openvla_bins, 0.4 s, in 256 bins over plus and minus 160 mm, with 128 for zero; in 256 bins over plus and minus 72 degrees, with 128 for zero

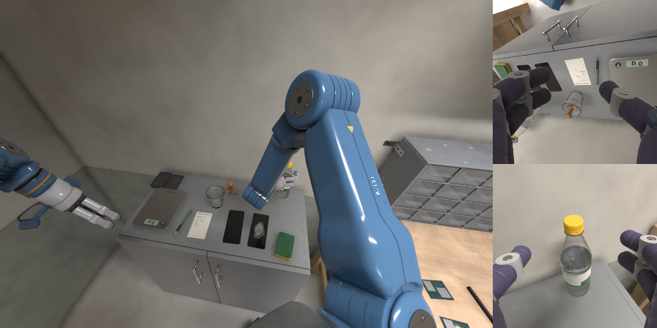R 146 30 748, 48 -27 83, 86 34 -39, 87, tips 0 -53 146, 12 51 147, -12 51 147. L -377 142 492, 36 63 68, -84 -10 54, 47, tips 0 33 145, 12 -32 147, -12 -32 147. Camera 743, 1 -76 -65

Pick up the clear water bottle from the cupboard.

139 138 162 140 121 116 176 128 128 128 128 128 128 128 128 128 128 128 128 128 128 128 97 128 128 128 128 128 128 128 128 128
